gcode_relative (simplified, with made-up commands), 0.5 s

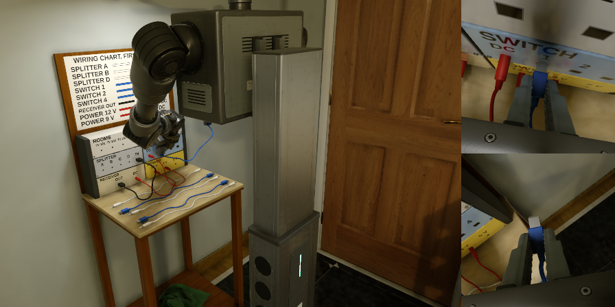R 532 -286 239, 51 -24 -82, -43 -90 0, 15. L 626 -75 124, 58 0 -82, 0 -100 0, 15. Base. Camera -638 748 656, 66 -67 -35, -72 -70 -3

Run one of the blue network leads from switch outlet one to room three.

T1 G91 G1 X0.0 Y0.0 Z0.0 A0.0 B0.0 C0.0 S0.0
T2 G91 G1 X10.7 Y-0.6 Z0.0 A0.0 B0.0 C0.0 S0.0
